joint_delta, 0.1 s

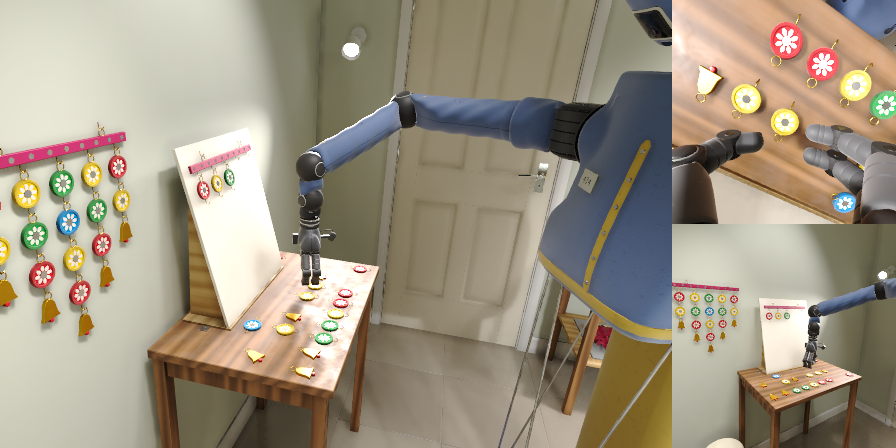R joints 91 56 -112 98 -69 -3 34, 734 -439 68, 0 1 -100, -14 99 1, 47, tips 0 -35 159, 15 34 161, -15 34 160. Torso joints 765. Base. Camera 770 806 720, -9 -93 -35, -100 7 6

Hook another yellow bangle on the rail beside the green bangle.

R487497496495512494496501t500500500i500501500m500501500 B500500500
